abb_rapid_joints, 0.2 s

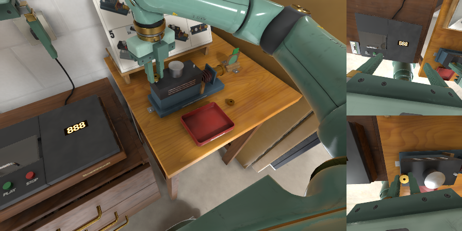R joints 96 33 -73 97 133 -130 -85, 531 -153 141, 0 1 -100, 25 -97 -1, 22. L joints 120 23 -86 78 151 -130 105, 557 114 265, 0 0 -100, 0 -100 0, 110. Torso joints 232. Base. Camera 178 -33 456, 52 -26 -81, -45 -89 0
T_ROB_R: MoveAbsJ [95.7,33.1,-73.1,96.8,132.7,-129.9,-85.2], vmax, fine, tool0;
T_ROB_R: g_MoveTo 22.3;
T_ROB_L: MoveAbsJ [120.1,22.6,-86.2,78.3,150.7,-129.8,104.7], vmax, fine, tool0;
T_ROB_L: g_MoveTo 110.0;
Set_torso [232.2];
Set_base [0.0,0.0,0.0];

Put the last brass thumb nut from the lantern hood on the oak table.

T_ROB_R: MoveAbsJ [91.5,31.8,-66.5,97.2,134.8,-138.0,-108.3], vmax, fine, tool0;
T_ROB_R: g_MoveTo 0.0;
T_ROB_L: MoveAbsJ [120.5,22.6,-86.3,78.3,151.1,-130.0,104.9], vmax, fine, tool0;
Set_torso [229.9];
